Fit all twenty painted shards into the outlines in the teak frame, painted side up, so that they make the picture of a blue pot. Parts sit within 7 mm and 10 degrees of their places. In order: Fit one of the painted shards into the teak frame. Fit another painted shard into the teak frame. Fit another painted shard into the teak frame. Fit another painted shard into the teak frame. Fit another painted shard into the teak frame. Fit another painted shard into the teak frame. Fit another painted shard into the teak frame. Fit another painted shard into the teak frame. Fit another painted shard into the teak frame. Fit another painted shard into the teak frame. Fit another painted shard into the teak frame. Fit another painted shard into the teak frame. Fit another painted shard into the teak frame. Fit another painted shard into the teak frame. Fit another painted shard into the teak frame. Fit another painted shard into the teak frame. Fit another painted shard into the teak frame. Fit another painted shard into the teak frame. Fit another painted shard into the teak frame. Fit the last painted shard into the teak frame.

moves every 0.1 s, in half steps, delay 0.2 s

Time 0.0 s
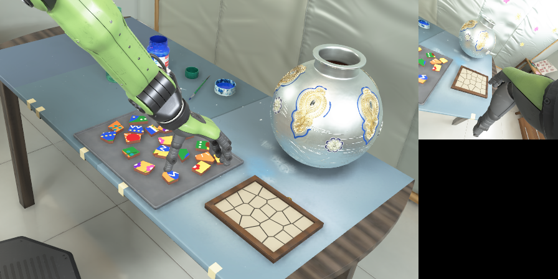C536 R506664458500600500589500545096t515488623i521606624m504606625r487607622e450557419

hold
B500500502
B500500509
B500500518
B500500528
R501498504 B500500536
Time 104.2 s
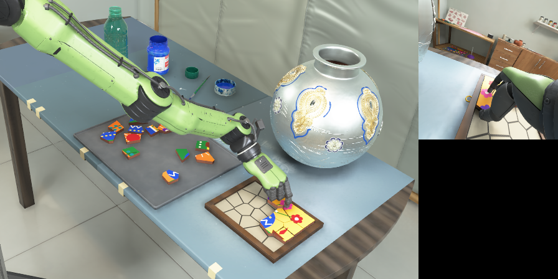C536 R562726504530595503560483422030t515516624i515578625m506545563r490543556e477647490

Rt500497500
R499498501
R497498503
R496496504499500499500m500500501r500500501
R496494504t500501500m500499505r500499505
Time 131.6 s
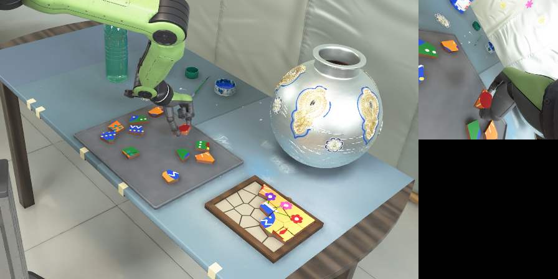C536 R499717567533593486546497589026t515519624i515574625m507545563r490543556e485612513

R592502504500492517500
R585504497513504524500
R572508490521512527500
R552508487521512524500
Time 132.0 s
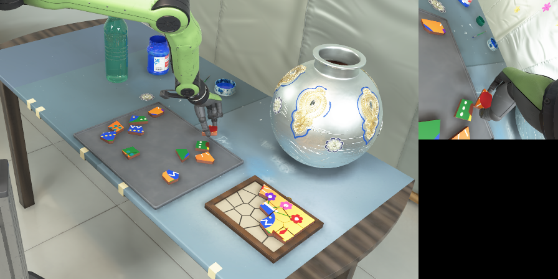C536 R519718569527595485534505594026t515519624i515574625m507545563r490543556e485607518

R534508489516510518500
R517504494510506510500
R504502499
hold
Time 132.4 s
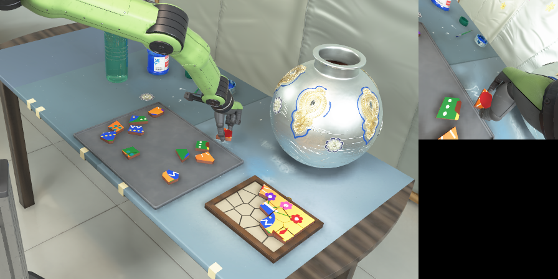C536 R529720567510599496542500591026t515519624i515575625m507545563r490543556e484616511

hold
B500500495
B500500482
R500498497 B500500464
B500500448
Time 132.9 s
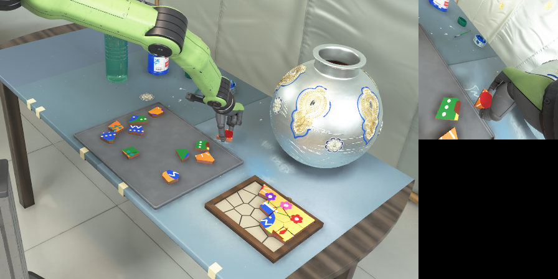C536 R529720566509599496542499591026t515519624i515575625m507545563r490543556e484617510

R503500494 B500500439
B500500436
B500500441
B500500453
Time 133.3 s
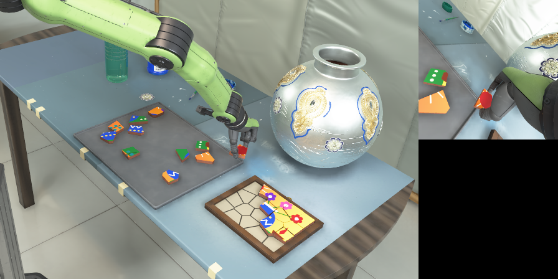C536 R541720543509599495554499584026t515519624i515575625m507545563r490543556e488618493

B500500470
R499498504
R497498506
hold
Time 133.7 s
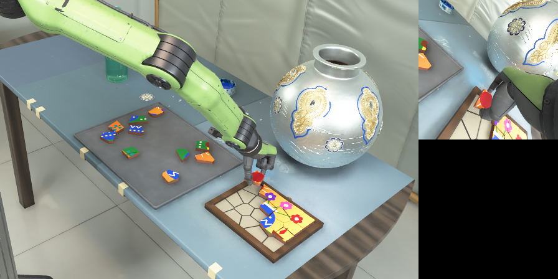C536 R549720517508599494566499575026t515519624i515574625m507545563r490543556e489618475

hold
hold
R500502500
R499512501503500497500
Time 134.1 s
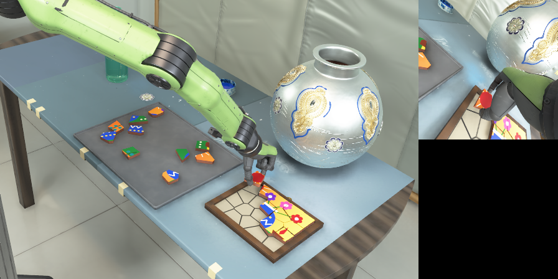C536 R549720518508599494566499575026t515519624i515574625m507545563r490543556e489618475

R499526501504502493500
R499528501504502493500
R499520499504500496500
R499512501
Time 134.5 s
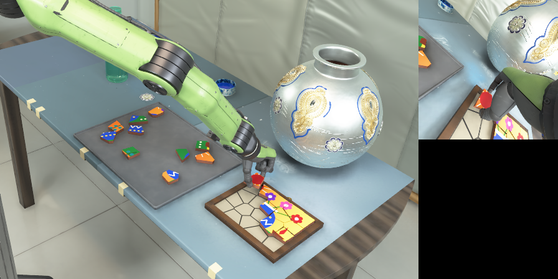C536 R548723518511599496566495575026t515519624i515574625m507545563r490543556e486624474

R499508501501500499500
R499506501
Rt500510499i501491499
R500502500t500503500i500497500
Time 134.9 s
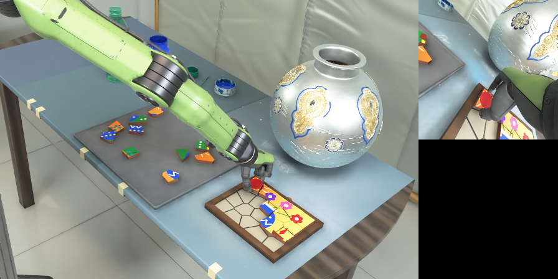C536 R548726518513599498566493575026t515519624i515574625m507545563r490543556e485627474

Rt500499500i500501500
R500502500500500500500t500498500i500502500
Rt500497500i500503500
Rt500497500i500503500
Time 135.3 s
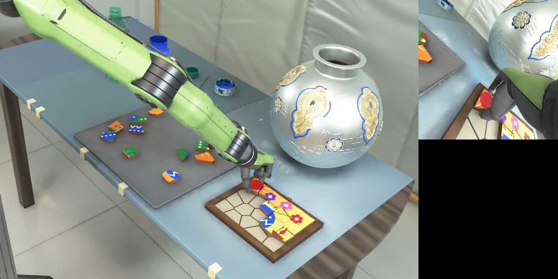C536 R548726518513599498566493575027t515518624i515576625m507545563r490543556e485628474

Rm500499502r500499502
R500498500t500498500i500502500m500499506r500499505
R500494500r500499505
R500490500499500501500m500500506r500499505
